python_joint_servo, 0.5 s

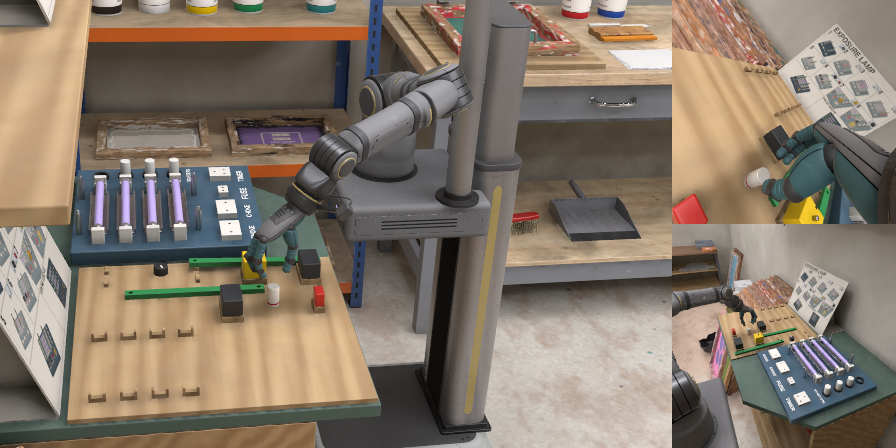R joints -109 64 -74 82 47 45 26, 358 469 81, 0 0 -100, 97 25 0, 31, tips 13 17 105, 18 61 105, 4 61 105. Torso joints 524. Base. Camera 573 1986 969, -18 -87 -46, -98 18 5
arm.servo_j([-1.896, 1.124, -1.298, 1.435, 0.812, 0.782, 0.449])
arm.gripper.move(0.031)
arm.move_thumb(0.013, 0.017, 0.105)
arm.move_index(0.018, 0.061, 0.105)
arm.move_middle(0.004, 0.061, 0.105)
torso.move(0.524)
base.move(0.000, 0.000, 0.000)

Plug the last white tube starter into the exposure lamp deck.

arm.servo_j([-1.887, 1.168, -1.246, 1.453, 0.837, 0.717, 0.461])
arm.move_thumb(0.012, 0.017, 0.105)
arm.move_index(0.017, 0.060, 0.105)
